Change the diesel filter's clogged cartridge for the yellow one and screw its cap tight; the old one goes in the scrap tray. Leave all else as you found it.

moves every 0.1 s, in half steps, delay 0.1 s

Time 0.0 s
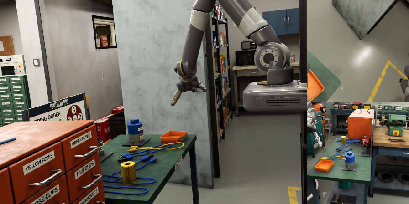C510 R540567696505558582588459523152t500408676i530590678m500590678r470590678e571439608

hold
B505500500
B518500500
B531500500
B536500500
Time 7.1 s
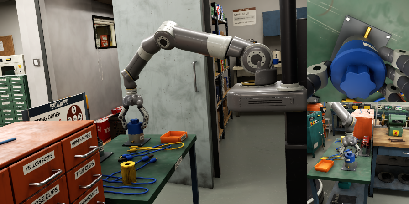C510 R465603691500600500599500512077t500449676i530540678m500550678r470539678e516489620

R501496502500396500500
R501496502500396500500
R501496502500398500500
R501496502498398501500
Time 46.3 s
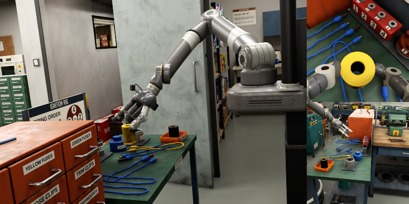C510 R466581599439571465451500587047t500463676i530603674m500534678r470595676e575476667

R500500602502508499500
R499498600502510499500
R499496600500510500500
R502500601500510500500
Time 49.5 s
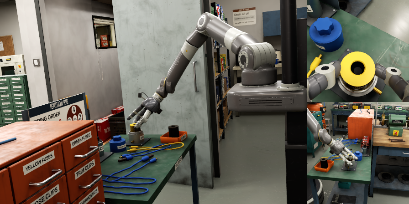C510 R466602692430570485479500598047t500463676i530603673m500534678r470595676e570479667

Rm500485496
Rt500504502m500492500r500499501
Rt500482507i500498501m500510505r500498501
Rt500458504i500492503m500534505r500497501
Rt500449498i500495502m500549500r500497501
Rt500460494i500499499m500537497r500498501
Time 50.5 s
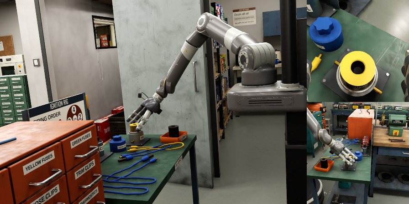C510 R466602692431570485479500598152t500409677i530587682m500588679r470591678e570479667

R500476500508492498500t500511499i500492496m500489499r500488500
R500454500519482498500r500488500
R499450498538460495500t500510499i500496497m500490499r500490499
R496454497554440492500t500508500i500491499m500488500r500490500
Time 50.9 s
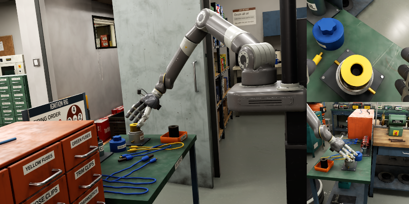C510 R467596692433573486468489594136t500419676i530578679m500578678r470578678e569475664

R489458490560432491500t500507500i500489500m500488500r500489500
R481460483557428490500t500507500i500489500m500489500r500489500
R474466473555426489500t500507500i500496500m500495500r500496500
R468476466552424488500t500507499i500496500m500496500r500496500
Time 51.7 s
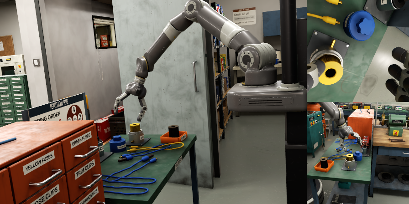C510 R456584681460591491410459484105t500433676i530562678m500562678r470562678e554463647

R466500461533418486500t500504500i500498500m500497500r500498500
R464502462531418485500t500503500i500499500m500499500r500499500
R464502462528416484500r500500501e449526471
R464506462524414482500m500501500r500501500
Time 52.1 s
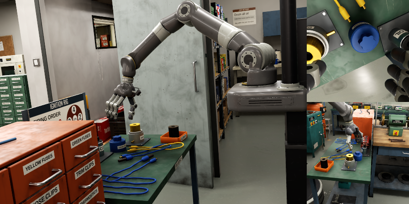C510 R449584672476597494438480424102t500435676i530561678m500560678r470561678e544466641

R468510466520412482500
R474516473515412481500
R480522481513412481500
R487526486509418482500
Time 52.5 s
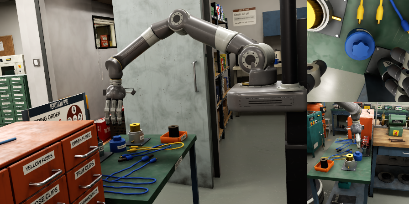C510 R443587666493600498500498400102t500436676i530561678m500561678r470562678e533475637

R495518494506450488500
R499504498503484496500
R500498500
hold
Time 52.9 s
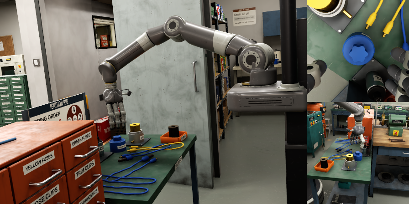C510 R442590665500600500531500405102t500436676i530561678m500561678r470562678e528482635

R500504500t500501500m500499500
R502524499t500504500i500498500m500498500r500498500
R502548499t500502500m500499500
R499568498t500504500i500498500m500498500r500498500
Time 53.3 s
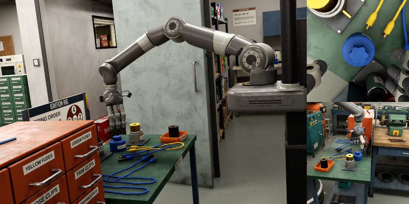C510 R442593664500600500530500405099t500437676i530560678m500560678r470561678e527483635

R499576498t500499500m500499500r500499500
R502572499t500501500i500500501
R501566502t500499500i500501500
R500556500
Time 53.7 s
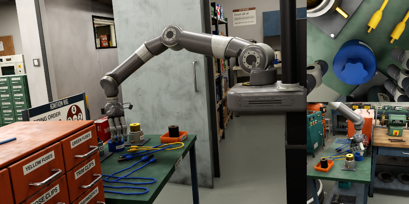C510 R442609664500600500530500405098t500438676i530560678m500559678r470560678e524492637

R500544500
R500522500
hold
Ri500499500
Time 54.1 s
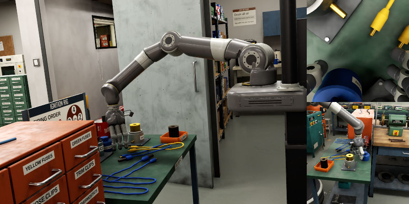C510 R442617664500600500530500405098t500438676i530560678m500559678r470560678e523498637

hold
R499500503t500501500m500499500
R489498514497498504500t500504500i500498500m500497500r500498500
R479496526496494506500t500501500i500499500m500499500r500499500
R474496528493486512500r500499500
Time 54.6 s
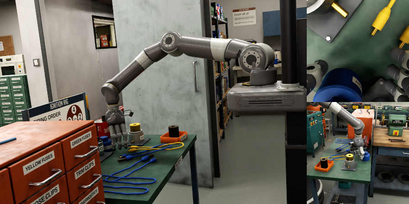C510 R441617665499600500531500405096t500439676i530559678m500558678r470560678e523499638

R470496521487480519500
R469498515486478522500
R469500508489478523500
R469502500490478525500
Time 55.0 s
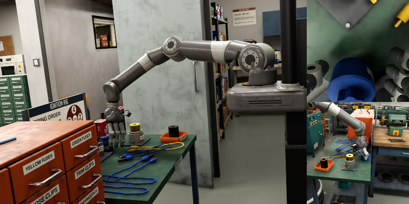C510 R434616670488599491544497410095t500440676i530559678m500558678r470559678e526505644

R471502496490480525500
R473504491493486519500
R477504489496492511500
R486502489
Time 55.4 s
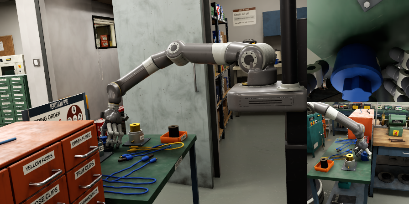C510 R427617669474595482557500418095t500439676i530559678m500558678r470559678e529510650

hold
hold
R501500502
hold
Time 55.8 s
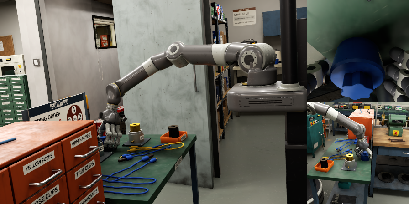C510 R425617668472594480558500418095t500439676i530559678m500558678r470559678e529512649

Rt500503500i500496500m500495500r500496500
Rt500511500i500488500m500488500r500488500
Ri500488500m500488500r500488500
Rt500509500i500488500m500488500r500488500
Rt500502500i500499500m500498500r500499500
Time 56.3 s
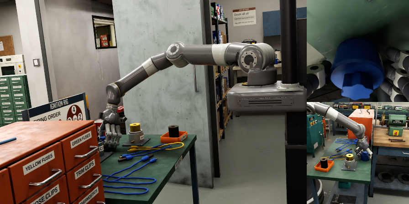C510 R425617668472594480558500418080t500446676i530549678m500550678r470550678e529512649

Rt500513499i500496500m500493500r500496500
Rt500524496i500492499m500487499r500492499
Rt500527495i500489498m500484498r500489498
R500496500t500529494i500487498m500476497r500486498
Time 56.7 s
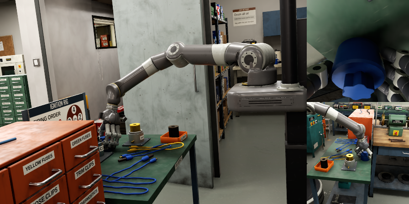C510 R425617668472594480558500418078t500450676i530543678m500551678r470544678e529512649

R503474501i500487498m500474496r500486498
R504448503
R505424506
R507416505500502500500
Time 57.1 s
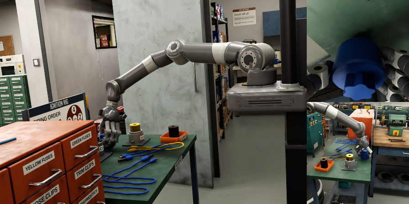C510 R426611668472594481558500418076t500451676i530542678m500551678r470543678e530507650

R511410508500504500500
R519410511500506500500
R537422522500508500500
R556442533497508499500
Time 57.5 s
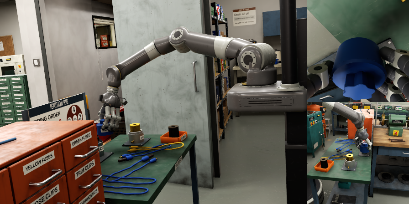C510 R428592670471594482555501416076t500451676i530542678m500551678r470543678e535493650

R572468543497508499500
R580488546500508500500
R582498547500506500500
R582500547499506498500
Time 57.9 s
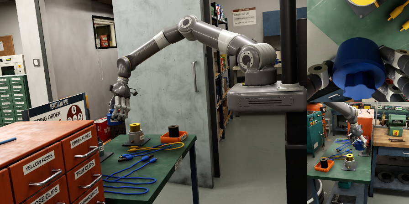C510 R443584679470594484549501413076t500451676i530542678m500551678r470543678e548480655

R580504546499508498500
R574508542499508498500e557486526
R555518531500508500500e545504529
R535530518498506501500
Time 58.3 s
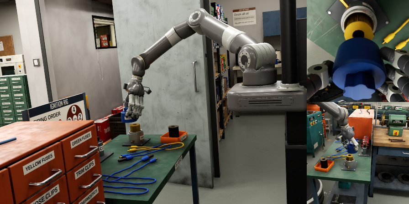C510 R461585689469594485544501410076t500451676i530542678m500551678r470543678e561475661

R517522507
R504506503
hold
hold
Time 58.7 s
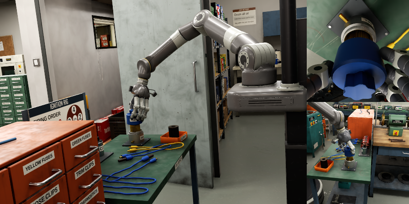C510 R466589692468594485542500409076t500451676i530542678m500551678r470543678e565477664

R498516501501502497500
R497532504500502496500
R496540502
R500538500
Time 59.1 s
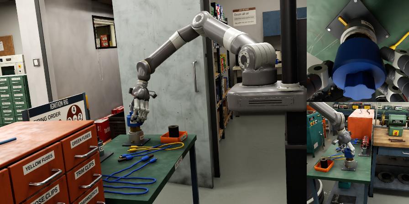C510 R465593692470594486541499409076t500451676i530542678m500551678r470543678e563479664

R502534499
R500526500
R500514500
hold
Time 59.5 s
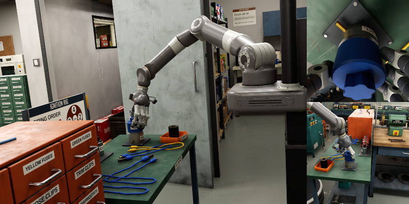C510 R465600692470594486541499409076t500451676i530542678m500551678r470543678e562483666

hold
Rt500514498i500494499m500487499r500493499
Rt500499500i500499500m500499500r500499500
Rt500499500i500502500m500501500r500501500
Rt500498500i500503500m500503500r500503500
Rt500497500i500504500m500504500r500504500
Rt500493500i500512500m500508500r500511500
Rt500491500i500513500r500512500
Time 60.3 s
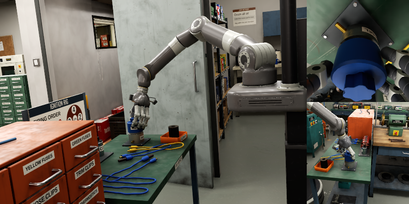C510 R465601692470594486541499409083t500448675i530545678m500554678r470545678e562484666

Rt500495500i500509500m500503500r500509500
Rm500498500
R500500500
R500500500503494496500
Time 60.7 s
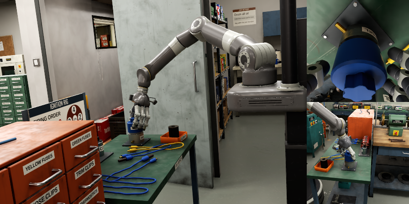C510 R465601692470594486541499409095t500441676i530556678m500559678r470557678e562483666

R497498499510486489500
R496498497515482484500
R496498495514480482500
R496498497514480482500
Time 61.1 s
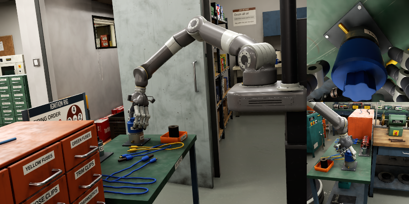C510 R465601692478597489549502413093t500441676i530556678m500557678r470557678e557483663

R496500497513480481500
R498498496513480481500
R498498496511480481500
R499500498508484485500
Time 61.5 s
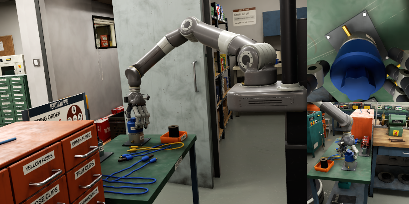C510 R465600692493600496562502422093t500441676i530556678m500557678r470557678e548483657

hold
hold
R500498500
hold
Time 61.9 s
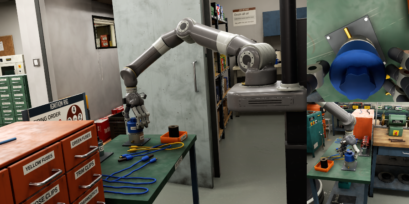C510 R465601691500600500568500427093t500441676i530556678m500557678r470557678e544484654

hold
Rt500505500i500495500m500496500r500495500
Rt500513500i500487500m500488500r500488500
Rm500488500r500488500
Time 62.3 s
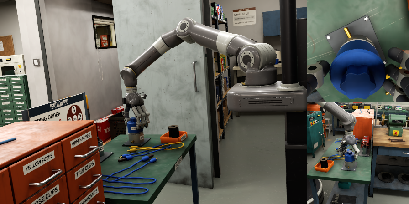C510 R465600691500600500568500427091t500442676i530556678m500557678r470556678e544484654

Rt500511500i500490500m500488500r500489500
Ri500499500m500496499r500498500
Rt500519498i500495500m500491499r500495500
R502500499500508500500t500528495i500491499m500485498r500492499
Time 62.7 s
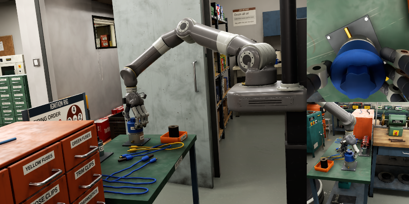C510 R465600692499600500568500427079t500449676i530543678m500551678r470544678e544484654

R501502497500544500500t500526495
R503502496499582498500t500530493i500488498m500478497r500487498e493496490
R503500496499600498500
R503500496500604500500r500488498
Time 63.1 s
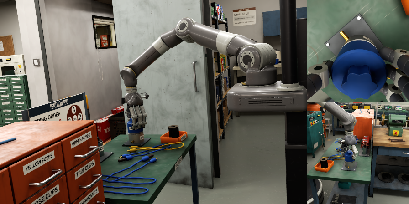C510 R465600692500600500541500409077t500451676i530541678m500551678r470542678e543484653

R501500497500604500500
R500500496500604500500
R500500496500604500500
R498500496500604500500
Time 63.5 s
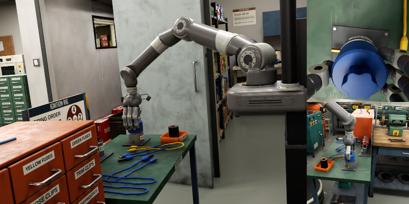C510 R465601692500600500463500407077t500451676i530541678m500551678r470542678e540482649

R499500498500604500500
R497502499500602500500
R497502499500602500500
R497500499500602500500
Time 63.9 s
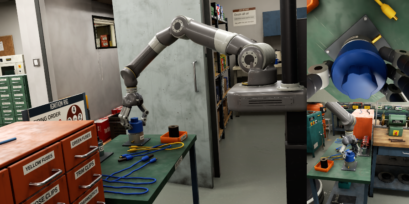C510 R465601691500600500407500462077t500451676i530541678m500551678r470542678e536481645

R497502499500602500500
R498502501500602500500
R496502502500604500500
R496502502500604500500
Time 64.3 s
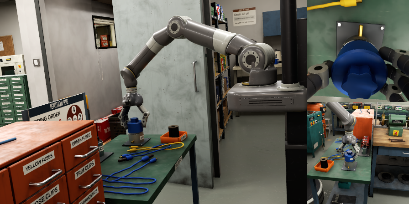C510 R465601691500600500408500539077t500451676i530541678m500551678r470542678e532480640

R499502503500602500500
R499502503500602500500
R499502503502602499500
R500502504502602499500
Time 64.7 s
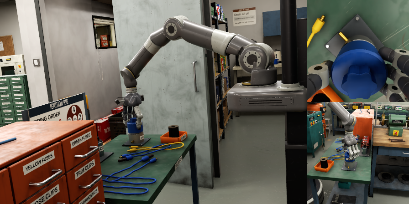C510 R465601691500600500464500593077t500451676i530541678m500551678r470542678e528481634

R502502504500602500500
R502502504500602500500
R502502504500604500500
R504502503500604500500
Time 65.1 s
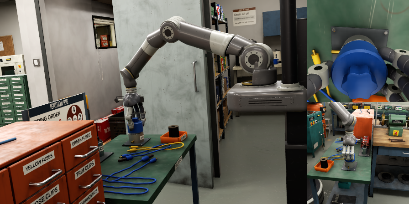C510 R464601691500600500541500591077t500451676i530541678m500551678r470542678e523483628

R504502503500602500500
R504502503500602500500
R505502502500602500500
R504502500500602500500
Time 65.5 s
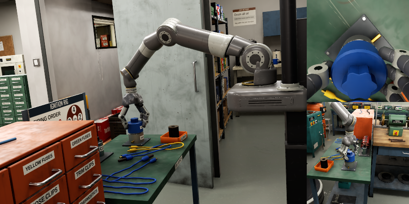C510 R464601691500600500594500534077t500451676i530541678m500551678r470542678e519486623

R504502500500602500500
R504502500500602500500
R504502500500604500500
R504502498500596500500
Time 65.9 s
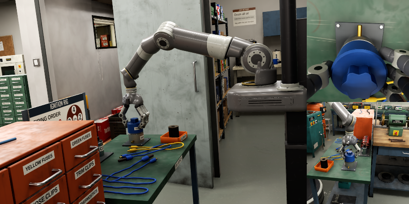C510 R464601692500600500590500457077t500451676i530541678m500551678r470542678e515490617

R504502498500558500500
R504502498500518500500
R504502498500502500500
hold
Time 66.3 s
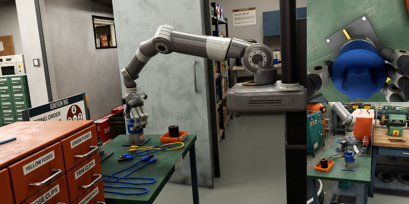C510 R464601692500600500561500421077t500451676i530541678m500551678r470542678e513493615

Rt500523496i500492499m500484499r500492499
Rt500508499i500497500m500494500r500497500
Rt500499500i500501500m500501500r500501500
Rt500498500i500502500m500502500r500502500
Rt500498500i500504500m500504500r500504500
Rt500497500i500505500m500505500r500505500
Rt500491500i500514500m500509500r500513500
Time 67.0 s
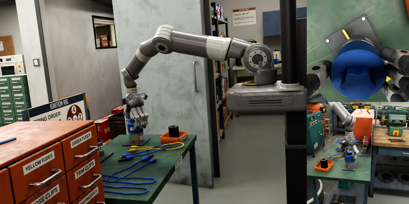C510 R465601692500600500561500421084t500447676i530544678m500554678r470544678e513493614

Rt500490500m500505500
Rt500495500m500500499
Rt500499500m500497500
R500498500500492500500t500501500
